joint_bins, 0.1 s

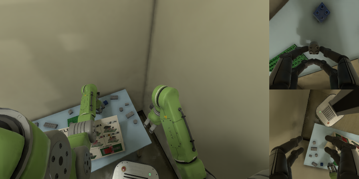R joints -29 -49 89 76 112 157 0, 345 -54 312, 0 0 -100, -77 63 0, 60, tips 18 -38 146, 18 37 147, -18 37 147, -18 -38 147. L joints 23 4 34 41 29 -100 97, 463 366 56, -8 0 -100, -3 -100 0, 25, tips 19 20 146, 18 -21 146, -18 -5 141, -18 5 141. Torso joints 832. Base. Camera 104 14 929, 57 10 -81, 17 -99 0

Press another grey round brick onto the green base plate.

128 128 128 128 128 128 128 121 128 128 128 128 128 128 128 128 128 128 128 128 136 127 130 128 129 128 134 21 128 128 128 128 128 128 128 128 128 128 128 128 128 128 128 128
